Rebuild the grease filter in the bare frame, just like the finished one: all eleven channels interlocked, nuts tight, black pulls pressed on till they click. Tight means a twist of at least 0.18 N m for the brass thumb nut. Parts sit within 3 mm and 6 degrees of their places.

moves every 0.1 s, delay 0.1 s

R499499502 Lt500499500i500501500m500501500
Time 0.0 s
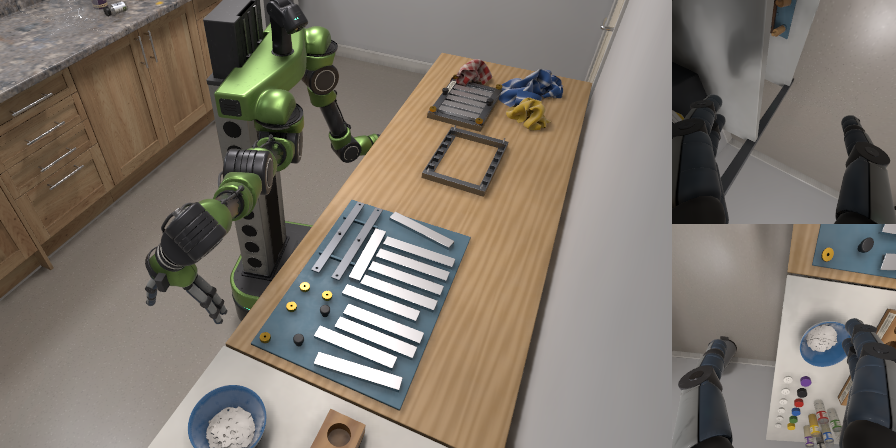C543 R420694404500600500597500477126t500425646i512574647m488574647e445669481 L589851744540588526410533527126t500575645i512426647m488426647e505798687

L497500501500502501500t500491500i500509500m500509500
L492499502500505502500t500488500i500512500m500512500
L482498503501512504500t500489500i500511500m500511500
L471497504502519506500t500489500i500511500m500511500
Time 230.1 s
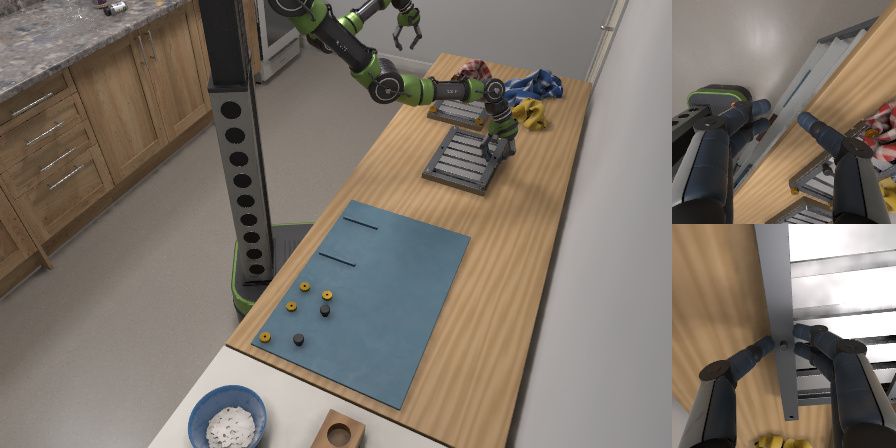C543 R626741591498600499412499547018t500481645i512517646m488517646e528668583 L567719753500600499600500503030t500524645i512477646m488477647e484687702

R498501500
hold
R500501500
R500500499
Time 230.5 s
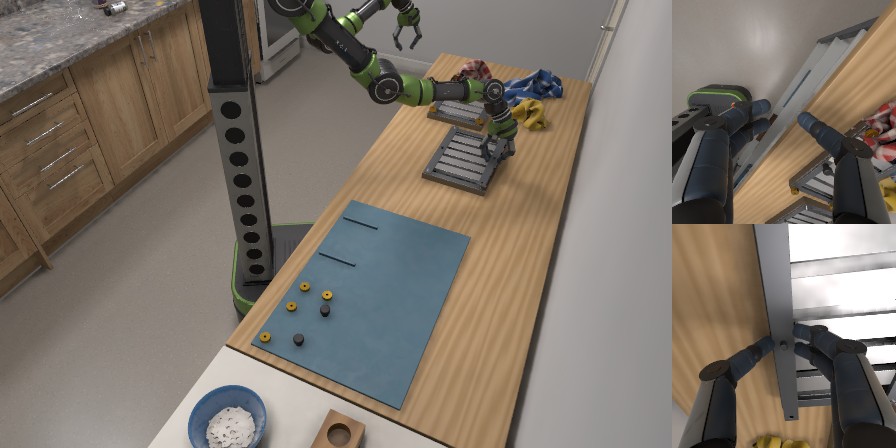C543 R626742591498600499411498546018t500481645i512517646m488517646e528668583 L567719753500600499600500503030t500524645i512477646m488477647e484687702

R500500498
R499500497
R498500498
R498501499
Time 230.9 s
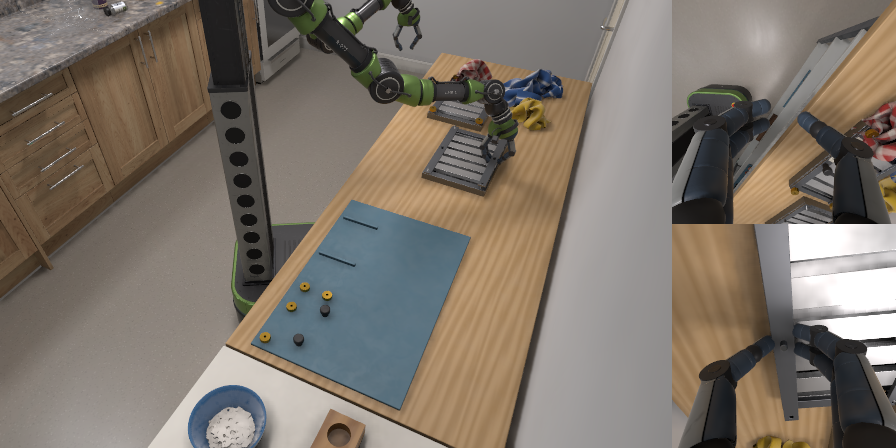C543 R626742591498600499411498546018t500481645i512517646m488517646e528668583 L567719753500600499600500503030t500524645i512477646m488477647e484687702

R498502500
R499503500
R499503500t500511497i500490497m500490497
Rt500504499i500497499m500497499
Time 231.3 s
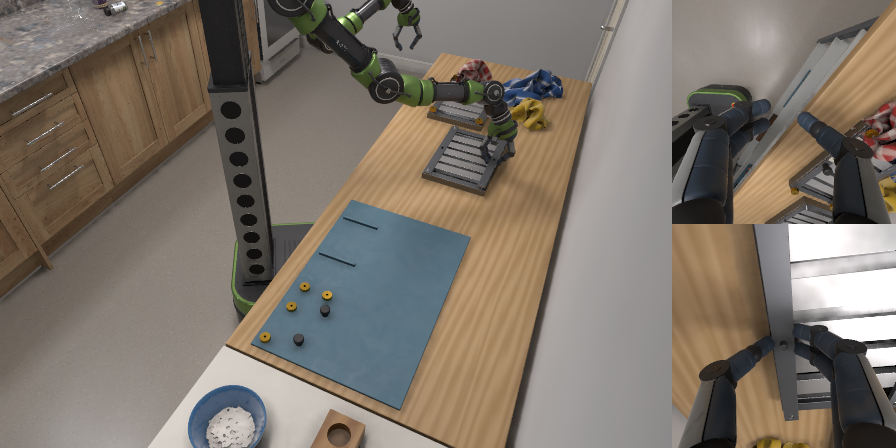C543 R626743591498600499411498546018t500481645i512517646m488517646e528668583 L567719753500600499600500503030t500524645i512477646m488477647e484687702

Rt500499500i500501500m500501500
Rt500498500i500502500m500502500
Rt500497500i500503500m500503500
Ri500503500m500503500
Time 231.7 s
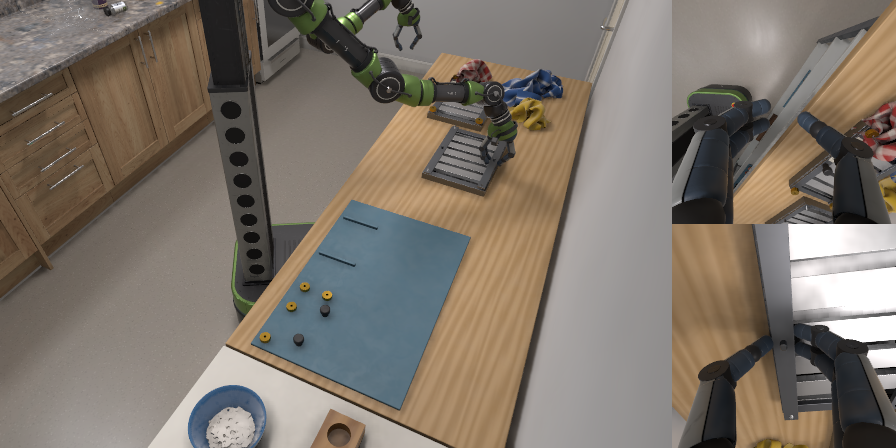C543 R626744591498600499411498546022t500479645i512519647m488519647e529667583 L567719753500600499600500503030t500524645i512477646m488477647e484687702

Ri500504500m500504500
Rt500499500
Rt500499500
Rt500499500
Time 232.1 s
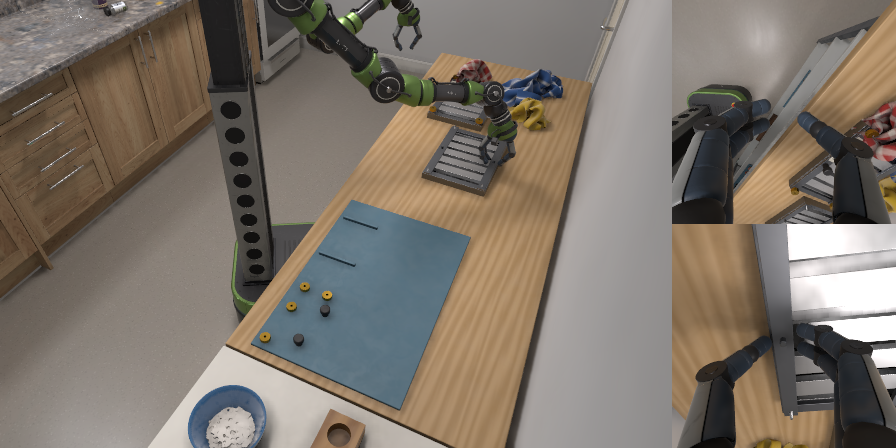C543 R626744591498600499411499546028t500477645i512523647m488523647e529667583 L567719753500600499600500503030t500524645i512477646m488477647e484687702

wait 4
R498499500
hold
hold
hold
R499497499
R499495499
R498489498
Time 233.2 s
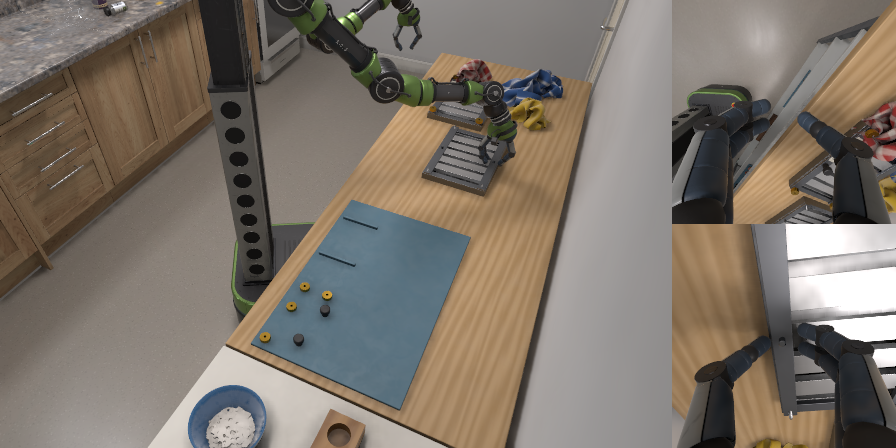C543 R626743591498600499411499546030t500476645i512523647m488523647e528668583 L567719753500600499600500503030t500524645i512477646m488477647e484687702

R496483497t500498500i500501500m500501500
R491476491501503500500
R483472484501507500500
R471472471500513500500i500501500m500501500
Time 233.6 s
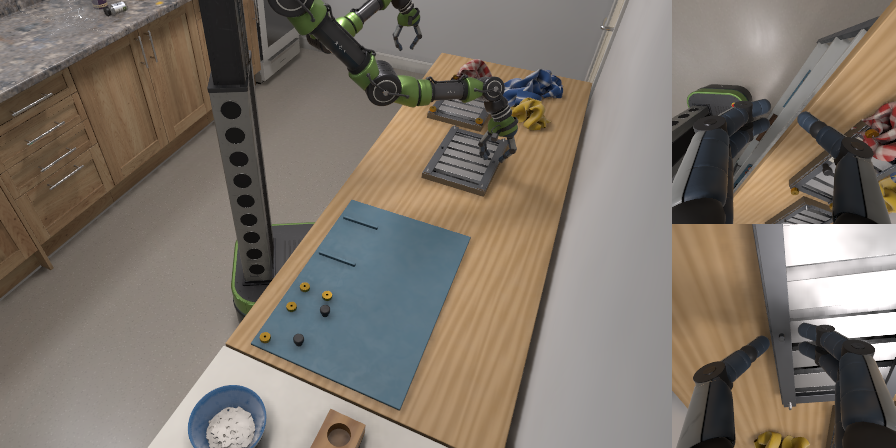C543 R625738590498600500412498547032t500475645i512524647m488524647e526669583 L568719753500600499600500503030t500524645i512477646m488477647e484687702

R460474461500518500500
R451479451500522500500
R446484446500524500500
R443488443500526501500
